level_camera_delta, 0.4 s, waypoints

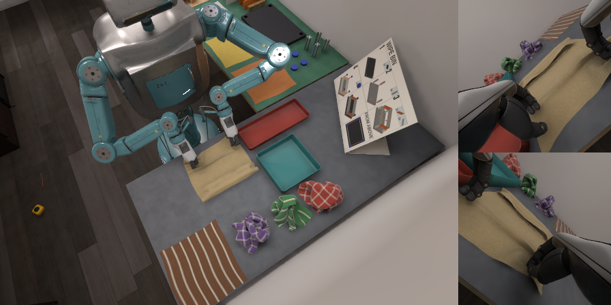R -208 1008 450, 1 100 -2, 50 -3 -87, 0, tips 15 46 121, 21 54 124, 4 53 123. L -42 993 549, 1 100 -2, -50 2 86, 28, tips 15 -25 124, 21 -68 125, 4 -69 125. Base. Camera 1781, -4 90 44, 100 5 0

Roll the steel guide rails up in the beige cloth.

R500501500500500500501t502507497i499494498m500500500 L499500501500500500509t500506500i500494500m500495500 B500500500
